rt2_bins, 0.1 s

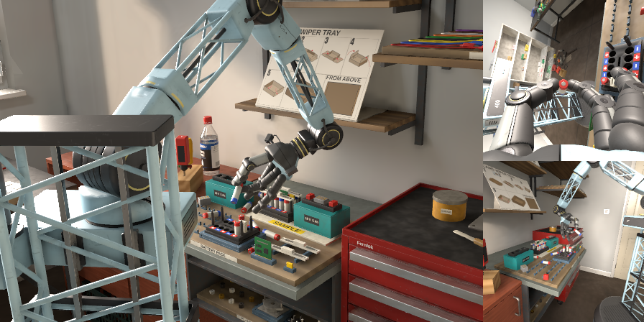R 544 -157 1083, -29 83 -47, 56 -25 -79, 12, tips 0 -19 175, 30 94 176, 0 16 178, -30 95 176. Base. Camera -934 -416 1633, 94 16 -31, 16 -99 -4

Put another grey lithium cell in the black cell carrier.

0 131 132 127 135 112 149 254 128 128 128 128 128 128 128 128 128 128 128 128 128 128 128
